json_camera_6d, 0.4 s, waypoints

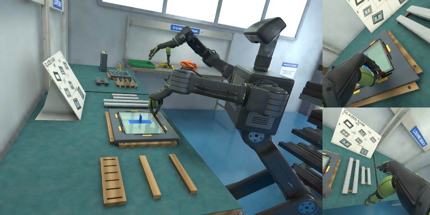R -10 -279 1243, -31 89 34, -95 -32 -1, 96, tips 15 -12 123, 21 106 124, 4 106 125, -13 107 122, -28 104 102. L -36 22 1103, -14 95 27, 90 1 43, 0, tips 15 -37 124, 24 -52 125, 6 -53 124, -10 -43 56, -22 -42 51. Base. Camera 454, 14 -93 -34
{"right": {"position": [-0.010, -0.279, 1.243], "rotation": [-0.099, 0.323, -0.941, -0.947, -0.322, -0.011], "gripper": 0.096, "thumb": [0.015, -0.012, 0.123], "index": [0.021, 0.106, 0.124], "middle": [0.004, 0.106, 0.125], "ring": [-0.013, 0.107, 0.122], "little": [-0.028, 0.104, 0.102]}, "left": {"position": [-0.036, 0.022, 1.103], "rotation": [-0.409, -0.307, 0.859, 0.901, 0.012, 0.433], "gripper": 0.000, "thumb": [0.015, -0.037, 0.124], "index": [0.024, -0.052, 0.125], "middle": [0.006, -0.053, 0.124], "ring": [-0.010, -0.043, 0.056], "little": [-0.022, -0.042, 0.051]}, "base": [0.000, 0.000, 0.000]}

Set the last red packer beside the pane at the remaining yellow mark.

{"right": {"position": [-0.010, -0.279, 1.242], "rotation": [-0.099, 0.325, -0.940, -0.947, -0.322, -0.011], "gripper": 0.096, "thumb": [0.015, -0.012, 0.123], "index": [0.021, 0.106, 0.124], "middle": [0.004, 0.106, 0.125], "ring": [-0.013, 0.107, 0.122], "little": [-0.028, 0.104, 0.102]}, "left": {"position": [-0.037, 0.031, 1.105], "rotation": [-0.401, -0.361, 0.842, 0.902, 0.007, 0.433], "gripper": 0.000, "thumb": [0.016, -0.043, 0.122], "index": [0.022, -0.047, 0.124], "middle": [0.006, -0.049, 0.123], "ring": [-0.010, -0.043, 0.056], "little": [-0.022, -0.042, 0.051]}, "base": [0.000, 0.000, 0.000]}
